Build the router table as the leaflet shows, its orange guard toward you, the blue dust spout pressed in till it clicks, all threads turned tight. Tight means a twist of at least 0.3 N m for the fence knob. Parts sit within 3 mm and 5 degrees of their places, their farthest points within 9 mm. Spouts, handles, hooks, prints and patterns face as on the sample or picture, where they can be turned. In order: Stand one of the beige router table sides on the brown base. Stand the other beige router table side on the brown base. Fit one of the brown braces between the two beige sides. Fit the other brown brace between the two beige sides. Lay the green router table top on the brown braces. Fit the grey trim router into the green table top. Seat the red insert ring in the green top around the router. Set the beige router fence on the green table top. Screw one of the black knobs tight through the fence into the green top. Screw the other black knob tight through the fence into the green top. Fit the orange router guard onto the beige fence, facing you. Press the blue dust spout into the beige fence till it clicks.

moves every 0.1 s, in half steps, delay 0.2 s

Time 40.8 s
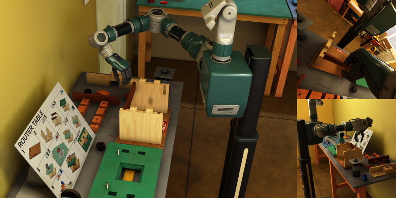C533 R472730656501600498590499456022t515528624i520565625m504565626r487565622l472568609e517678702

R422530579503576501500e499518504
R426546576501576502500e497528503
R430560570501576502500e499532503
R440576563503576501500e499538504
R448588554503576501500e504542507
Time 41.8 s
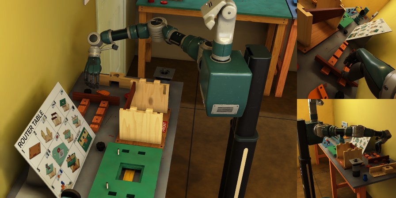C533 R443763687500600499487499401022t515528624i521565625m504565626r487565622l472568609e520693706

R503516497
R503500495501500502500
hold
hold
R501518497502500499500
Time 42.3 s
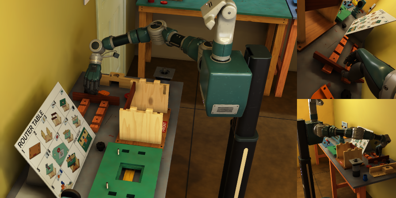C533 R442768687500600500483500401022t515528624i521565625m504565626r487565622l472568609e520695706

R501538497503500501500
R503548497
R503540497
R503524497
hold
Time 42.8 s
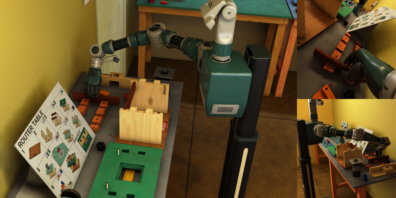C533 R442776687499600501483501401022t515528624i521565625m504565626r487565622l472568609e519699705

hold
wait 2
Rt500502500i500498500m500497499r500497500l500497500
Rt500504500i500496500m500494499r500495500l500495500
Rt500504500m500495500r500495500l500495500
Rt500504500i500496500m500496500r500495500l500495500
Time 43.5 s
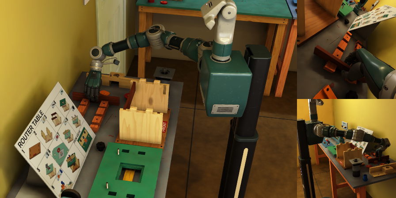C533 R442778687499600501483501401018t515530624i521563625m504562625r487563622l472565609e518700704

Rt500504500i500496500m500496500r500495500l500495500
Ri500496500m500495500r500495500l500495500
Ri500496500m500501500r500499500l500495500
Rt500499500i500495500m500501500l500495500
Rt500503499i500499500m500498499r500498499
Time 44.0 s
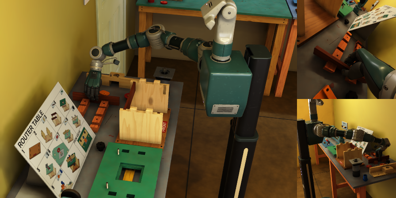C533 R442778687499600501483501401010t515533625i521558625m504558626r487558622l472557609e518700704

Rt501511497i500496498m500495499l501499500
Rt501518494i499493497m501494498r500497499l501499500
Rt502520493i499491496m501494498
R504494499r501497499
R504470499l500498499
R506438498
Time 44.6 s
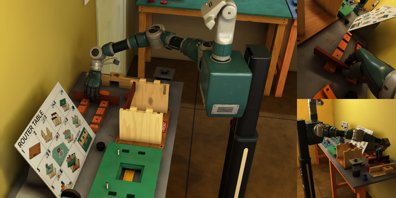C533 R442777687499600501484501401007t515535624i521557625m504557625r487557622l472556610e519700705

R520404491500494500500e524450522
R541384485500482500500
R568384476500466500500
R588398474500454500500t500517494i500489496m500494497
R602410470499444498500
